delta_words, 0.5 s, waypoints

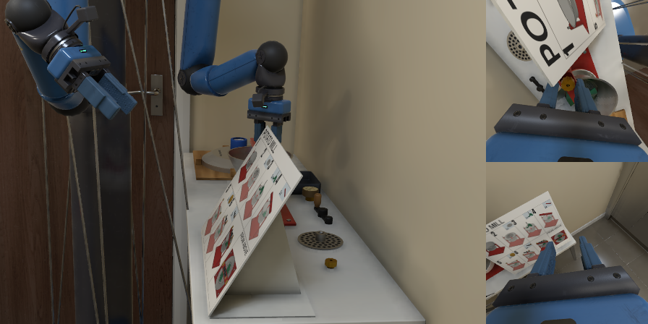R -202 174 989, 73 64 -24, -31 0 -95, 47. L 73 340 1415, 0 100 0, -86 0 52, 32. Base. Camera 537, 1 26 97, 100 -4 0

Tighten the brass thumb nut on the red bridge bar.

L left 1 ccw 17 close 13 B500500500
